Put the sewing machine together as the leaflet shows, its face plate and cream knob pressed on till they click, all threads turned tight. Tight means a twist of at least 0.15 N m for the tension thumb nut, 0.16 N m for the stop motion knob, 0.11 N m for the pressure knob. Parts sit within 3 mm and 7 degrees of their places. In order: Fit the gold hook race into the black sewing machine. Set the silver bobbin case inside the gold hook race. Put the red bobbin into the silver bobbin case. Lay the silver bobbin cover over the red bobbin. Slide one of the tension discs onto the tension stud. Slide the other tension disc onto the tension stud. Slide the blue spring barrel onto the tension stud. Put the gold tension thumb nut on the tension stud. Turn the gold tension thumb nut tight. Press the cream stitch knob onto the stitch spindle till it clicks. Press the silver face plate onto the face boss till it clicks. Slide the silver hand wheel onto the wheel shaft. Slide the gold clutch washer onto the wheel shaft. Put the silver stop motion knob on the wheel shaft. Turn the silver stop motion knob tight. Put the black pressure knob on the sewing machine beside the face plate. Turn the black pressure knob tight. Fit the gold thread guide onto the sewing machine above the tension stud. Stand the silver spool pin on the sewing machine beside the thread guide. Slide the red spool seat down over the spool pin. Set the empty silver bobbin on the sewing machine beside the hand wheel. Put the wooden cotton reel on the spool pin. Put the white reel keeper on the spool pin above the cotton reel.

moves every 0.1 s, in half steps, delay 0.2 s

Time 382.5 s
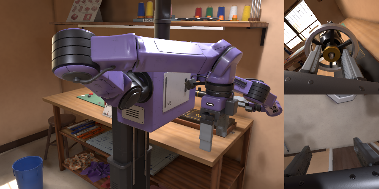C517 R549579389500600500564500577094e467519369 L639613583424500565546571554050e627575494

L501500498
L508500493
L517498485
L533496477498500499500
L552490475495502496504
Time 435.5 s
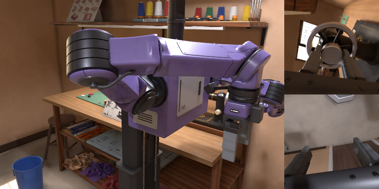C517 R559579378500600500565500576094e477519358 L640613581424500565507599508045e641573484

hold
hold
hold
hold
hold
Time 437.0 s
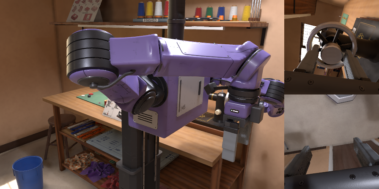C517 R559579378500600500565500576094e477519358 L640613581424500565504600504057e641572485

L523494480503500500500
L533486470506498495500
L541466463517496485500
L539440459529492475495e498478483
L535414461542488464500e499474484
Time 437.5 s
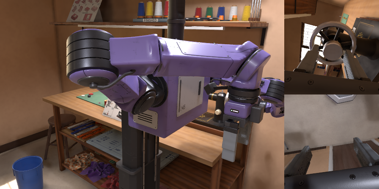C517 R559579378500600500565500576094e477519358 L645611577423500564506600507057e641570484

L529394462553484457490e499470484
L525382464558482454500e498464483
L525378464562482452500e500464487
L525376464565480454500e500468493
L525374464567480455500e504470501
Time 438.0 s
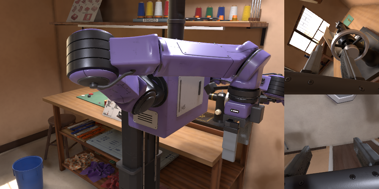C517 R559579378500600500565500576094e478519358 L651592569418503557530587540042e641564481

L517382468567478458500e505474504
L507392475565476461500e509478512
L476422495562470464500e509488517
L438456518556462470500e512504527
L397496543549452472500e515520539
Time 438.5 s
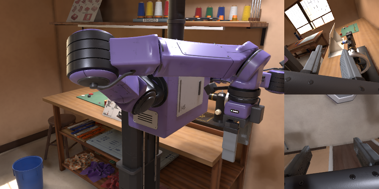C517 R559579378500600500565500576094e477519358 L652569564410505544541546579042e641559481

L370526559543448473500e518524549
L354542570542444471500e520528563
L346552574539444469500e521524574
L345556575538446466500e522520587
L346558577536448462500e521512599
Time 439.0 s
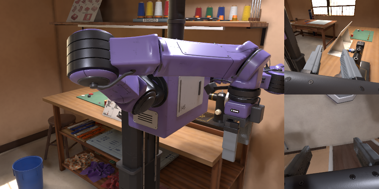C517 R559579378500600500565500576094e477519358 L630573574402513516518517597042e645563491

L348558578535448461500e518504609
L349560579534450458500e512500620
L351562580534452455500e505496629
L353562581534454453500e496488638
L353562584533456450500e485478645
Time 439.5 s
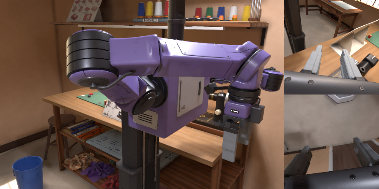C517 R559579378500600500565500576094e477519358 L598586591410541486481491598042e648564512

L355562585534458448500e472470652
L355560585533462447500e456470657
L355560588534464445500e438468661
L357560589534466443500e420472658
L359560593535468441500
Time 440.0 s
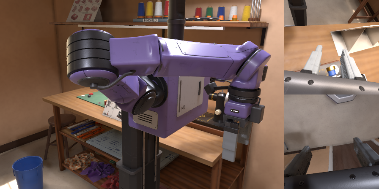C517 R559579378500600500565500576094e477519358 L570597607436573476449484585042e643559542

L359558596535472441500
L359558596536476439500
L360556595536478439500
L364552593535480441500
L383544582530486447500
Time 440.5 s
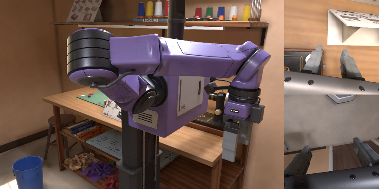C517 R559579378500600500565500576094e478519358 L546608624470594484430490571042e620554571

L409534564524490458500e362500559
L440522542519494472500e407504533
hold
hold
hold
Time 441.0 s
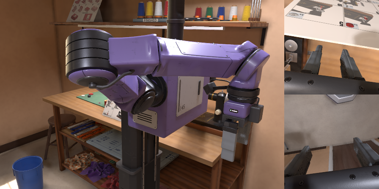C517 R559579378500600500565500576094e477519358 L529614635497600497423500564042e595554583

hold
L499500502
hold
hold
hold
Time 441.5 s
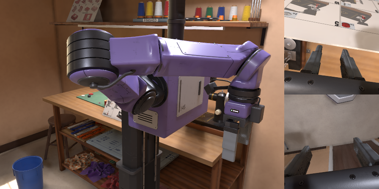C517 R559579378500600500565500576094e477519358 L528614636498600498423500564042e594554583

B499500500
B495500500
B489500500
B482500500
B475500500
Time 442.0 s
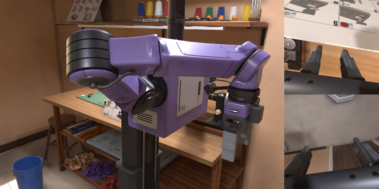C517 R558579379500600500565500576094e476519360 L527614637498600498423499564042e592554585

B468500500
B462500500
B457500500
B452500500
B446500500
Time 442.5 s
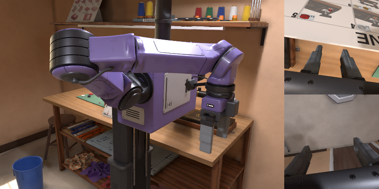C517 R543579391500600500565500576094e463519370 L512614650498600498423500564042e579554596

B441500501
B437500501
B434500500
B431500500
B428500500
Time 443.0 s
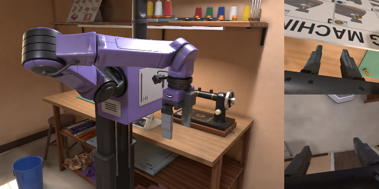C517 R521579410500600500564500576094e440519390 L490614668498600498423500564042e556554616

B426500501
B424500500
B423500500
B423500500
B423500501
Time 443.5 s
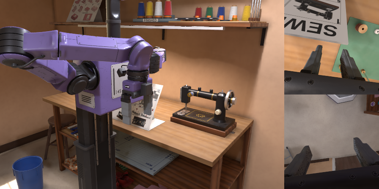C517 R492579435500600500564500577094e410519415 L461614693498600498423500564042e526554641

B424500501
B425500500
B427500500
B430500500
B433500500
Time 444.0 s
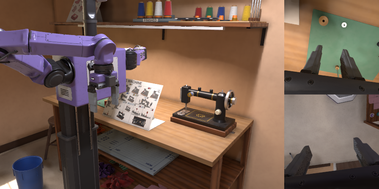C517 R462579460500600500564500577094e381519440 L431614718498600498423500564042e496554666

B437500500
B440500500
B445500501
B450500500
B455500500
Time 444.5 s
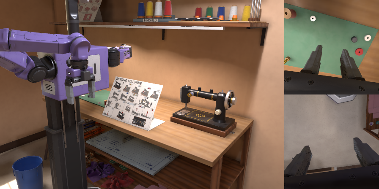C517 R437579481500600500564500577094e356519461 L406614739498600498423500564042e472554687

B461500500
B467500501
B473500500
B479500500
B486500500
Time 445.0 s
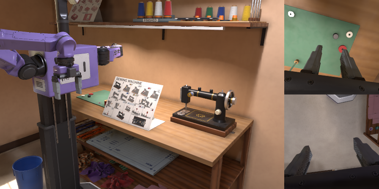C517 R422579494500600500564500577094e341519473 L390614752498600498423500564042e457554699

B493500500
hold
hold
hold
hold
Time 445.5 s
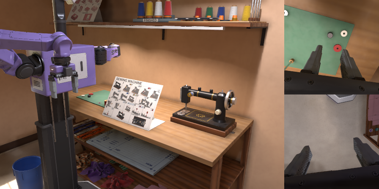C517 R420579496500600500564500577094e338519476 L388614754498600498423500564042e454554702

hold
hold
hold
hold
hold
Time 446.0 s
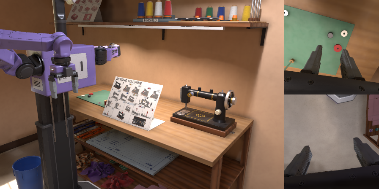C517 R420579496500600500564500577094e338519476 L388614754498600498423500564042e454554702

hold
hold
hold
hold
hold
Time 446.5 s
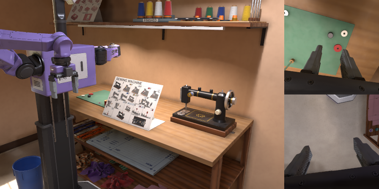C517 R420579496500600500564500577094e338519476 L388614754498600498423500564042e454554702

hold
hold
hold
hold
hold
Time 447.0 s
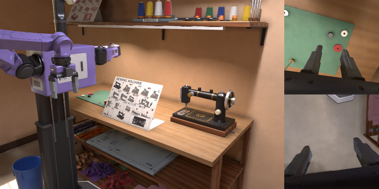C517 R420579496500600500564500577094e338519476 L388614754498600498423500564042e454554702

L502516501
L503538502501500498500
L506574505
L508604506502502497500
L509624505502502497500
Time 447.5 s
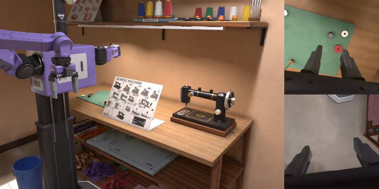C517 R420579496500600500564500577094e338519476 L388619754499600498423500564042e453555702

L508630503
L506626502503500500500
L504618501e477544500
L502604501e474544501
L500588500
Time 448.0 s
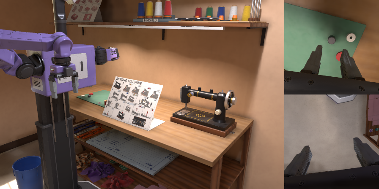C517 R420579496500600500564500577094e338519476 L390643755500600500423500564042e449562702

L500566500
L498544499
L501524498
hold
hold
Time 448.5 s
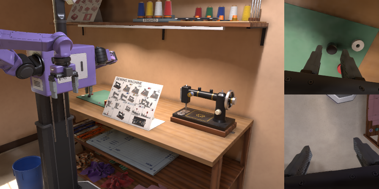C517 R420579496500600500564500577094e338519476 L390656755500600500423500564042e446567702

hold
hold
hold
hold
L500504500
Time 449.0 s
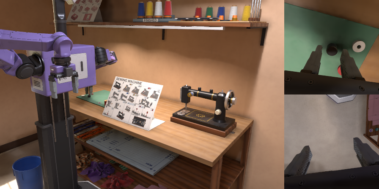C517 R420579496500600500564500577094e338519476 L390656755500600500423500564042e446568702

L499510502
L499520502
L499526502
L500526500
L502520501501502498500
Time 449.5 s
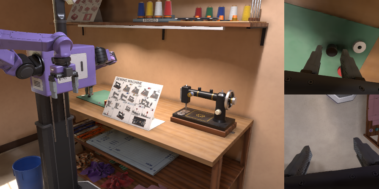C517 R420579496500600500564500577094e338519476 L390658755500600500423500564042e445569702

L500514500
hold
L500504500500500500500
L500500500500500500460
L500500500500500500460
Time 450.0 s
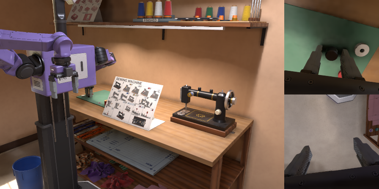C517 R420579496500600500564500577094e338519476 L390661755500600500424500565042e443570702

L500498500500500500474
hold
hold
L500500500
hold
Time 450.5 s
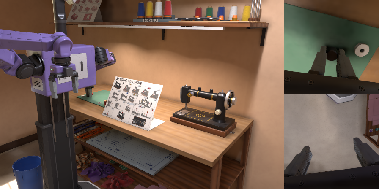C517 R420579496500600500564500577094e338519476 L390661755500600500424500565026e443570702

hold
hold
hold
hold
hold
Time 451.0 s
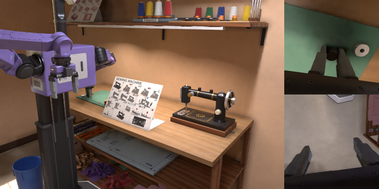C517 R420579496500600500564500577094e338519476 L390661755500600500424500565026e443570702

hold
L500492500
L500484500
L503464500
L508446496
